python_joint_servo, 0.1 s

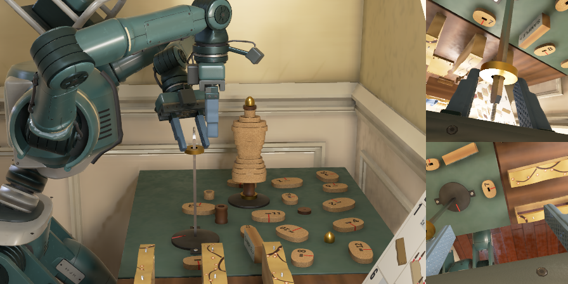R joints -17 126 42 104 -51 98 -144, 368 -308 317, 0 0 -100, 0 -100 0, 110. L joints 116 12 -92 116 -93 51 -135, 336 -145 229, 25 -59 -77, 92 38 0, 43. Torso joints 272. Base. Camera 324 -1604 644, 4 96 -27, 100 -4 0
right.servo_j([-0.299, 2.206, 0.733, 1.823, -0.889, 1.716, -2.508])
right.gripper.move(0.110)
left.servo_j([2.024, 0.209, -1.609, 2.020, -1.627, 0.890, -2.348])
left.gripper.move(0.043)
torso.move(0.272)
base.move(0.000, 0.000, 0.000)

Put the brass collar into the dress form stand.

left.servo_j([1.938, 0.187, -1.711, 2.067, -1.827, 0.833, -2.235])
left.gripper.move(0.039)
